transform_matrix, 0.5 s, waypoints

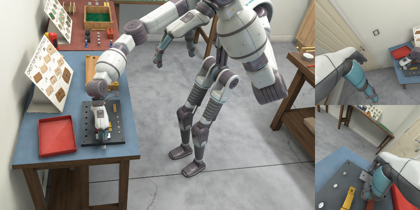R 814 159 830, 0 1 -100, 33 94 1, 24, tips 24 27 133, 25 90 135, 9 54 93. L 646 427 1414, 0 0 -100, -100 0 0, 119, tips 21 14 152, 30 -130 154, 6 -130 154. Base. Camera 1180 1110 1906, -45 -63 -64, -86 51 10
right matrix: -0.942 0.334 0.003 0.814 0.334 0.942 0.007 0.159 -0.001 0.008 -1.000 0.830; gripper: 0.024; thumb: 0.024 0.027 0.133; index: 0.025 0.090 0.135; middle: 0.009 0.054 0.093
left matrix: -0.003 -1.000 -0.001 0.646 -1.000 0.003 0.000 0.427 0.000 0.001 -1.000 1.414; gripper: 0.119; thumb: 0.021 0.014 0.152; index: 0.030 -0.130 0.154; middle: 0.006 -0.130 0.154
base: 0.000 0.000 0.000

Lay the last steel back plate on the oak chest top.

right matrix: -0.942 0.335 0.005 0.814 0.335 0.942 0.007 0.159 -0.002 0.008 -1.000 0.830; gripper: 0.016; thumb: 0.024 0.032 0.133; index: 0.026 0.083 0.135
left matrix: -0.001 -1.000 -0.003 0.645 -1.000 0.001 -0.001 0.428 0.001 0.003 -1.000 1.415
base: 0.001 0.000 0.000
